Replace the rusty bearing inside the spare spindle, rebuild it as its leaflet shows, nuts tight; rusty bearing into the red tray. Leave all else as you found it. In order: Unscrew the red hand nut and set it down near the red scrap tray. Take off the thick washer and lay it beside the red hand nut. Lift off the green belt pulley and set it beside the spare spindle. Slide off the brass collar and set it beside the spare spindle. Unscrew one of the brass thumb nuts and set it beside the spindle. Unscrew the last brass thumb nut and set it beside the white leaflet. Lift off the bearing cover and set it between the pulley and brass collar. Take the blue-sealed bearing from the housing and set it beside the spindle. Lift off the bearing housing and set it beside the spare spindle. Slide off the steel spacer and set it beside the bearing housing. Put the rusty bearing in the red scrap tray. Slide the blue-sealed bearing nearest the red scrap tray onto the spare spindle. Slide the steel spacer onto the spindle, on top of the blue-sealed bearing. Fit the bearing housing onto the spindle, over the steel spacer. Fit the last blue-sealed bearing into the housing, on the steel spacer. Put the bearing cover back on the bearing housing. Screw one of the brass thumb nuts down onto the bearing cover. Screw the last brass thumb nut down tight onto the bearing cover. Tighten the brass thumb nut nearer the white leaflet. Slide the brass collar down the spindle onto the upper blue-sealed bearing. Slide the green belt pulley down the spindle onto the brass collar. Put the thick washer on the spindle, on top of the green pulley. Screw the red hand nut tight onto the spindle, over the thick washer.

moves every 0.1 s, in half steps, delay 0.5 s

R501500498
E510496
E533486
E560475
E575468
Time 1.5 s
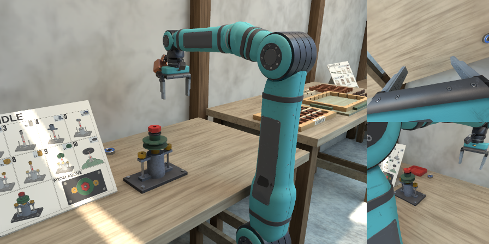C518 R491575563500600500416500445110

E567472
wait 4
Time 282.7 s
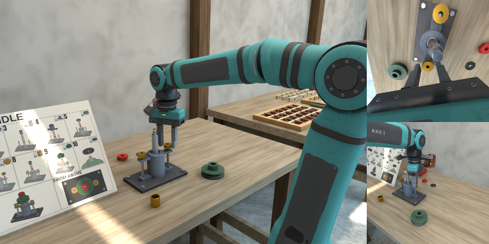C518 R486599483501600500404501529037

R501500498500340500500
R501500499499342501500
R500502500498342501500
R500502500498342501500
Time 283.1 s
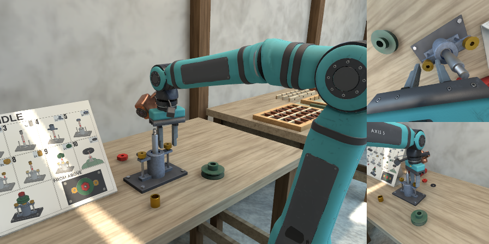C518 R486599483500600500414500450037

R500502500500340500500
R500500498500340500500
R501500498500340500500
R501500498500342500500
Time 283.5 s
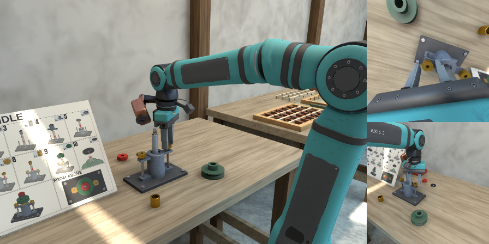C518 R486599483500600500479500402037

R501500499500342500500
R502500499502342499500
R502500499502358499500
R502500498500400498500
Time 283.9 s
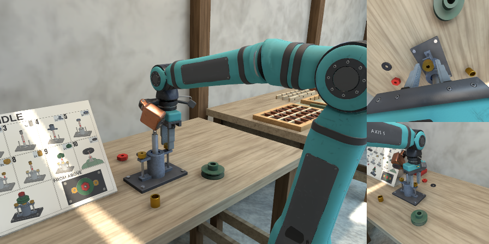C518 R486599483499600500558500419037

R500500498500444498463
hold
hold
hold
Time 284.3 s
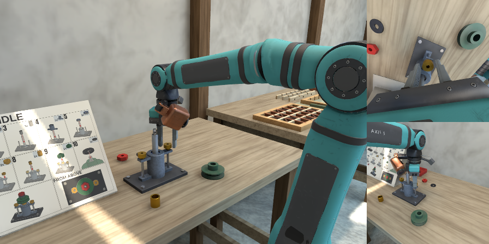C518 R486599483499600500599501488037

R500500500500518500500
R500500500500558500500
R500502500500602500500
R500502500500634500500
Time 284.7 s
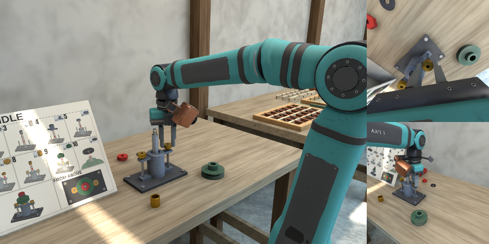C518 R486599483500600500598500522026

R500502500500648500500
R500502500500654500500
R500502500500656500500
R500502500500656500500
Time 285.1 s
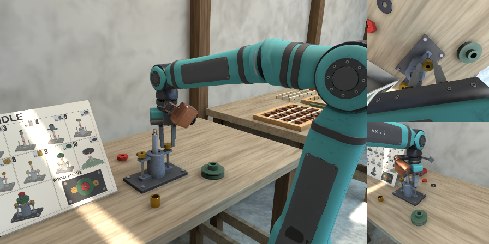C518 R486599483500600500600500509026

R501502499500656500500
R501502498500654500500
R501502498500654500500
R500502498500654500500
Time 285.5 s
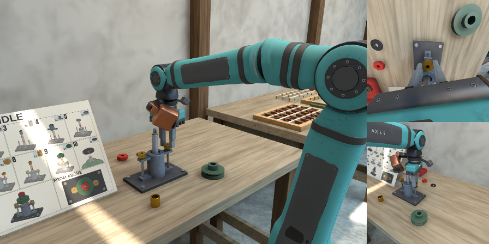C518 R486599483500600500579500439026

R500502498500654500500
R502502498500654500500
R502502499500654500500
R502502499500654500500
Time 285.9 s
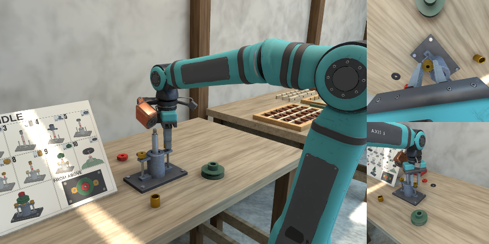C518 R486599483500600500510500400026

R501502499500654500500
R501502498500654500500
R501502498500656500500
R500502498500656500500
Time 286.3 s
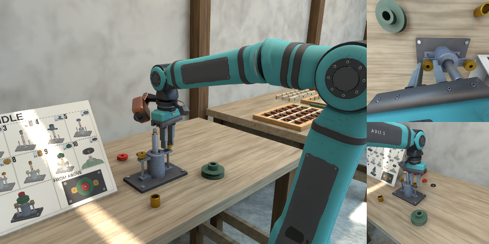C518 R486599483500600500435500424026

R500502498500654500500
R500502498500654500500
R499502498500654500500
R500502497500654500500
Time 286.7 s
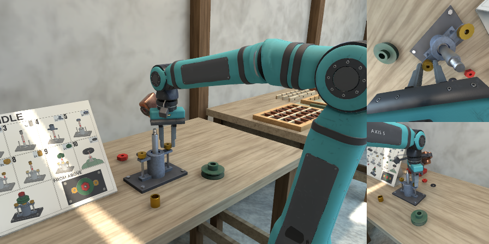C518 R486599483500600500400500494026

R501502499500654500500
R501502498500654500500
R501502498500654500500
R500502498500648500500
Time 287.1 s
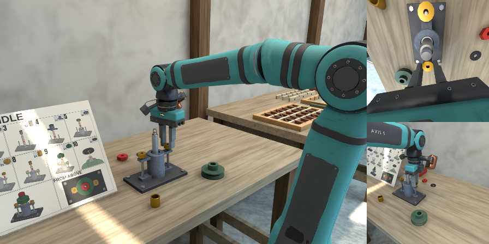C518 R486599483500600500427500568026

R500502498500610500500
R499500498500566500500
hold
hold
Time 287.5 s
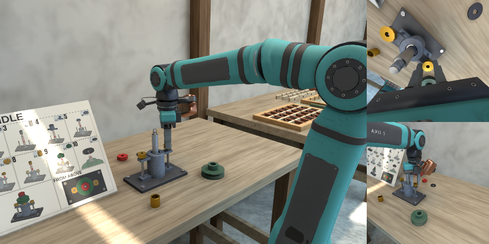C518 R486599483500600500498500600026

hold
hold
R500500500500500500511
hold
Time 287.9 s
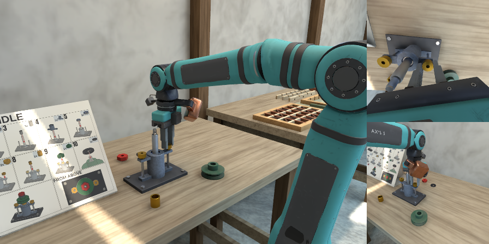C518 R486599483500600500552500586026

hold
hold
R501500497500492500500
R501502497500454500500
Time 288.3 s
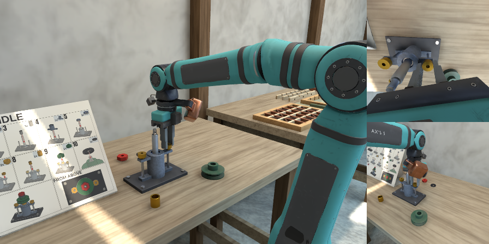C518 R486599483500600500554500584026

R501502497500412500500
R502502499500374500500
R502500499500356500500
R502500500500348500500
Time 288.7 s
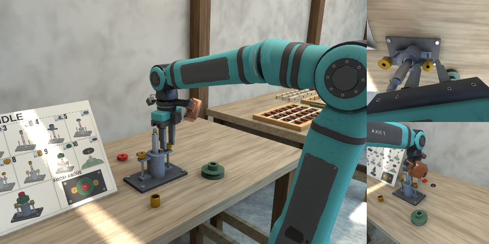C518 R486599483500600500554500584037

R500500498500346502500
R500500498500346502500
R501500498499346502500
R501500498502346501500
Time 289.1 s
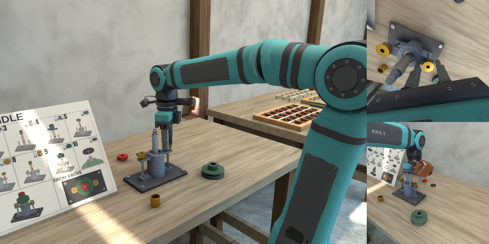C518 R486599483500600500514500599037

R501500499501346501500
R502500499501346502500
R502500499500346500500
R502500500500346500500
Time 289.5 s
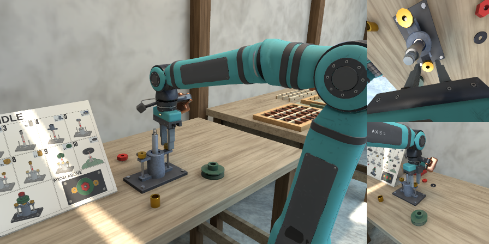C518 R486599483500600500439501579037

R500500500500346500500
R500500500500346500500
R500500500500346500500
R501502498499346502500
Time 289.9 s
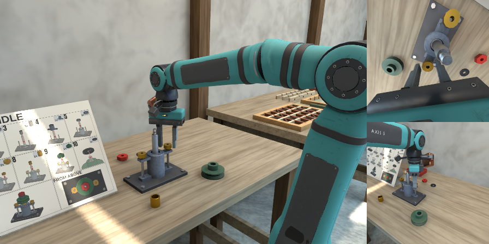C518 R486599483500600500401500510037

R501502499499346501500
R502500499498346501500
R502500499500346500500
R502500498500346500500
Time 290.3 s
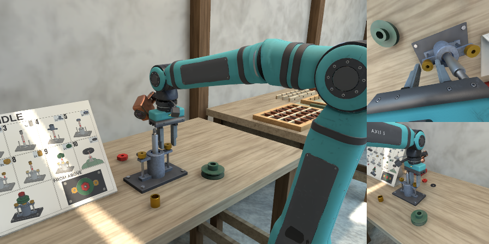C518 R486599483500600500424501436037

R500500498500346500500
R500500498500346500500
R500500500500346500500
R501500498500346500500
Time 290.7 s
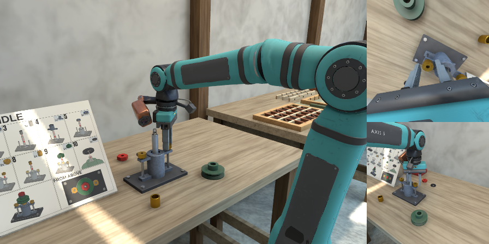C518 R486599483500600500494500400037

R501500499500346500500
R502500499501346497500
R502502499501346497500
R500502500500366498500
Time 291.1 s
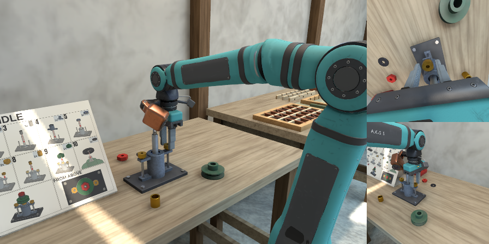C518 R486599483499600500567500426037

R500502498500408500500
R501500498500450500463
hold
hold
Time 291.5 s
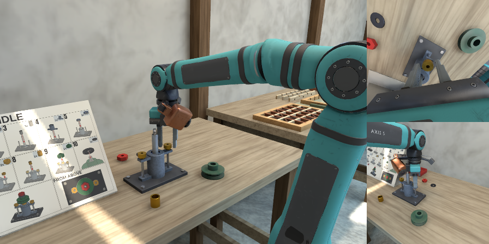C518 R486599483500600500600500497037

hold
R501500498500522500500
R501500498500564500500
R501500498500606500500
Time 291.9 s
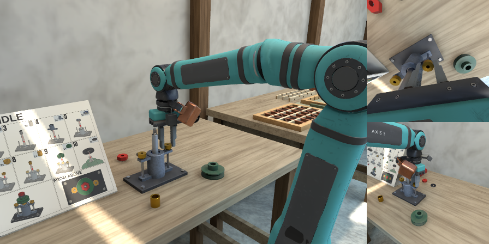C518 R486599483500600500589500545027

R501500498500634500500
R500500498500646500500
R500500498500652500500
R500500498500654500500
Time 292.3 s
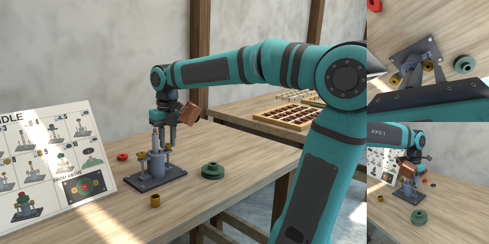C518 R486599483500600500590500543026

R499500498500654500500
R499500498500654500500
R501500499500654500500
R501500498500654500500
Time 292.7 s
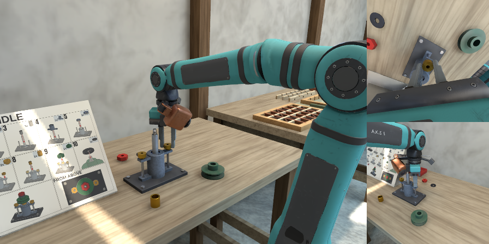C518 R486599483500600500597500478026

R501500498500654500500
R500500498500654500500
R500500498500654500500
R500500498500654500500
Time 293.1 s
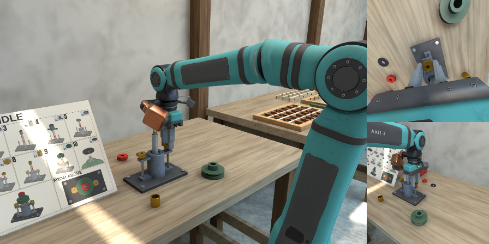C518 R486599483500600500552500414026

R499500498500654500500
R500500500500654500500
R500500500500654500500
R501500498500656500500
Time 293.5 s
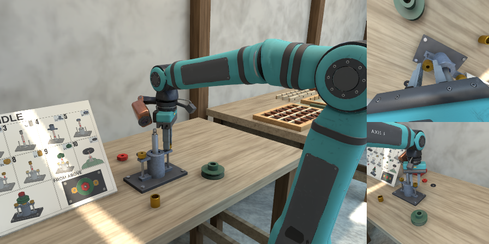C518 R486599483500600500474500403026

R501500498500656500500
R500500498500656500500
R500500498500654500500
R500500498500654500500
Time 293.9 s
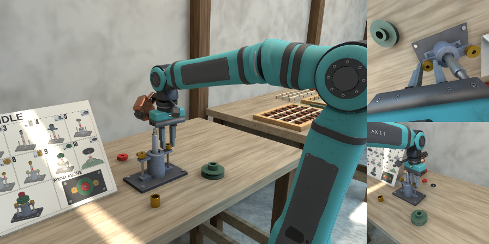C518 R486599483500600500412500452026

R500500500500654500500
R502500499500654500500
R501500499500654500500
R501500498500654500500
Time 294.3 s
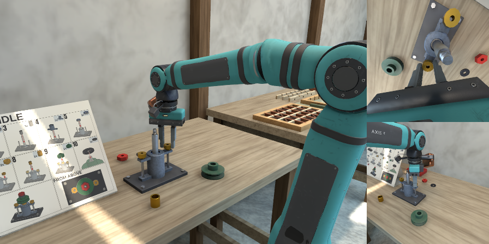C518 R486599483500600500405500530026

R501500498500654500500
R500500498500652500500
R500500498500618500500
R500500498500574500500
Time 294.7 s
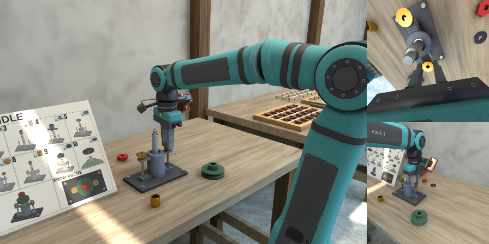C518 R486600483500600500456500590026

hold
hold
hold
hold
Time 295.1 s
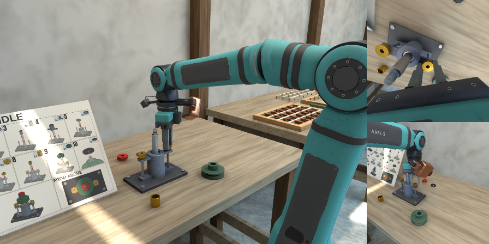C518 R486600483500600500533500594026

R502500499500500500511
hold
hold
hold
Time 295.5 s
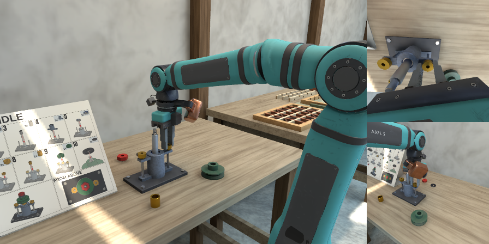C518 R486600483500600500554500584026

R500500500500496500500
R499500498500464500500
R499500498500420500500
R501500497500380500500
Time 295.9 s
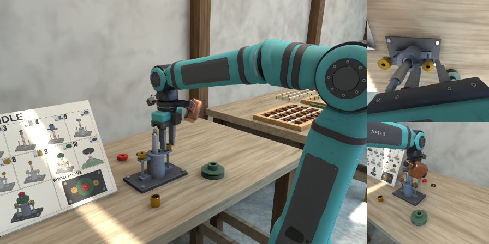C518 R486600483500600500554500584037

R502500499500358500500
R502500499500350500500
R502500500500348500500
R500500498502346500500
R501500498502346501500
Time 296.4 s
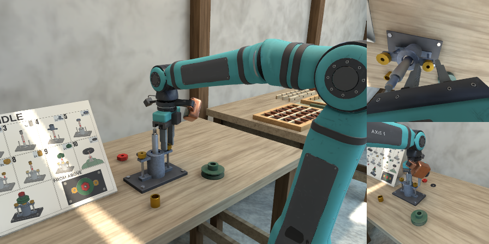C518 R486599483500600500535500594037

R501500498502346501500
R501502498500346500500
R502502499500346500500
R502502499500346500500
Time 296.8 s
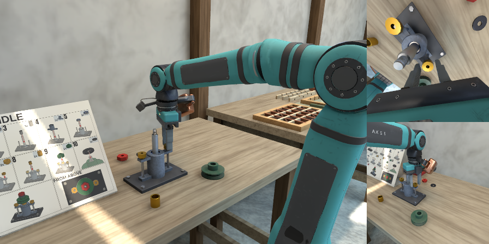C518 R486599483500600499460501592037

R502500500500346500500
R502500500500346502500
R500500498500346502500
R501500498499346502500
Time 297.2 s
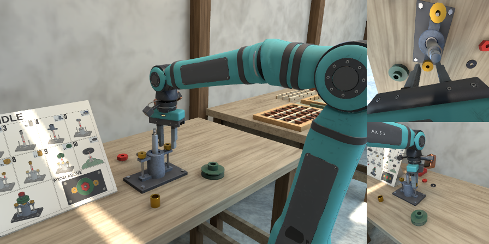C518 R486599483500600500406500534037

R501500498500346500500
R501500499500346500500
R502500499500346500500
R500500500499346498500
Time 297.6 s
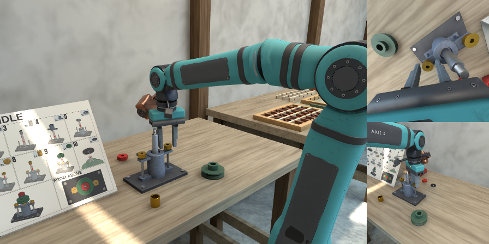C518 R486600483500600500410501456037

R500500500500346498500
R500500500500346500500
R500500498498346500500
R501500498498346499500
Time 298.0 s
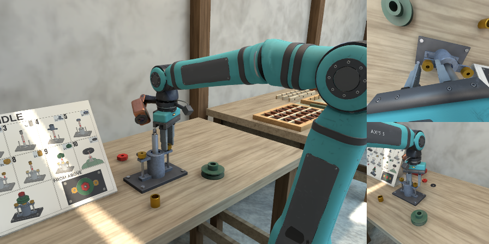C518 R486599483500600501470501405037

R501500498498346499500
R501500499500346500500
R502500499500346500500
R502500499500346500500
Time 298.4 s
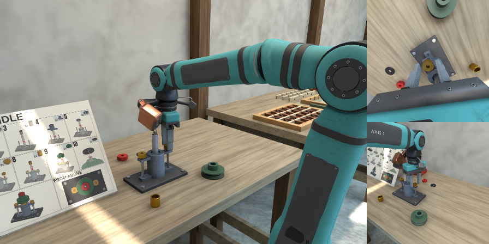C518 R486599483500600501548501412037

R500502498500358500500
R500502498500398500500
R500502498500442500463
hold
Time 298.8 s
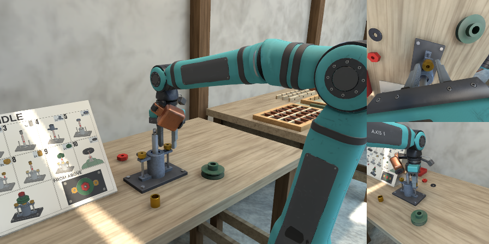C518 R486599483500600500596500473037

hold
hold
R500500500501514498500
R500500500501554498500
